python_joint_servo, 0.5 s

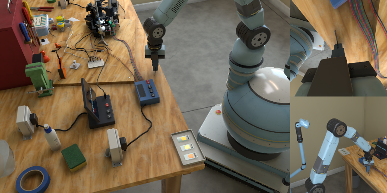R joints -44 21 6 117 -3 43 -64, 512 415 28, -1 0 -100, 90 44 -1, 1. Camera -33 1338 904, 39 -58 -71, -85 -52 -4
arm.servo_j([-0.773, 0.363, 0.112, 2.042, -0.054, 0.745, -1.108])
arm.gripper.move(0.001)

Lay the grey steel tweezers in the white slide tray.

arm.servo_j([-0.916, 0.320, 0.138, 1.957, -0.056, 0.871, -1.015])
arm.gripper.move(0.003)
